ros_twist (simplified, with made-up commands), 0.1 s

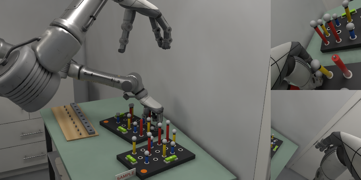R 538 -427 564, 0 0 -100, 100 0 0, 104, tips 9 -10 133, 25 112 135, 7 113 135, -11 113 131. L 816 54 42, 0 0 -100, -69 72 0, 5, tips 16 -34 134, 17 -64 135, 7 -47 78, -11 -43 69. Base. Camera 148 -1282 792, 37 86 -36, 92 -40 0

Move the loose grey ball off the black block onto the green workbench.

right_twist: {linear: {x: 0.000, y: 0.000, z: 0.000}, angular: {x: 0.00, y: 0.00, z: 0.00}}
right_gripper: {position: 0.104}
right_thumb: {thumb_x: 0.000, thumb_y: 0.000, thumb_z: 0.000}
right_index: {index_x: 0.000, index_y: 0.000, index_z: 0.000}
right_middle: {middle_x: 0.000, middle_y: 0.000, middle_z: 0.000}
right_ring: {ring_x: 0.000, ring_y: 0.000, ring_z: 0.000}
left_twist: {linear: {x: 0.000, y: 0.000, z: 0.088}, angular: {x: 0.00, y: 0.00, z: 0.00}}
left_gripper: {position: 0.000}
left_thumb: {thumb_x: 0.000, thumb_y: 0.000, thumb_z: 0.000}
left_index: {index_x: 0.000, index_y: 0.000, index_z: 0.000}
left_middle: {middle_x: 0.000, middle_y: 0.000, middle_z: 0.000}
left_ring: {ring_x: 0.000, ring_y: 0.000, ring_z: -0.013}
cmd_vel: {linear: {x: 0.000, y: 0.000}, angular: {z: 0.00}}
